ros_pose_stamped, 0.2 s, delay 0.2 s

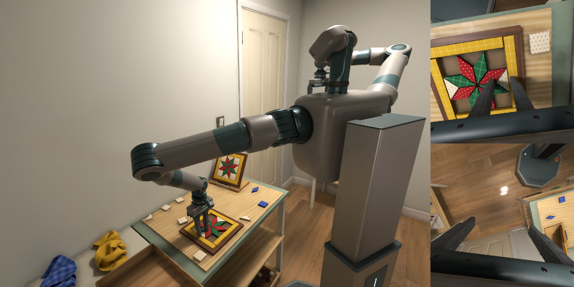R 489 -409 532, 0 0 -100, 0 100 0, 128. L 326 460 41, 0 0 -100, -42 91 0, 37. Base. Camera -470 687 763, 88 -36 -32, -39 -92 -6
right_pose: {position: {x: 0.4892, y: -0.4089, z: 0.5317}, orientation: {x: 0.000, y: -1.000, z: 0.000, w: 0.001}}
right_gripper: {position: 0.1280}
left_pose: {position: {x: 0.3264, y: 0.4602, z: 0.0411}, orientation: {x: 0.217, y: -0.976, z: 0.001, w: 0.001}}
left_gripper: {position: 0.0374}
base: {forward: 0.0000, left: 0.0000, turn_left: 0.000}

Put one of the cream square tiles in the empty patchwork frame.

right_pose: {position: {x: 0.4891, y: -0.4089, z: 0.5317}, orientation: {x: 0.000, y: -1.000, z: 0.000, w: 0.000}}
left_pose: {position: {x: 0.3305, y: 0.4619, z: 0.0557}, orientation: {x: 0.213, y: -0.977, z: -0.003, w: -0.001}}
left_gripper: {position: 0.0554}
base: {forward: 0.0001, left: 0.0001, turn_left: 0.000}
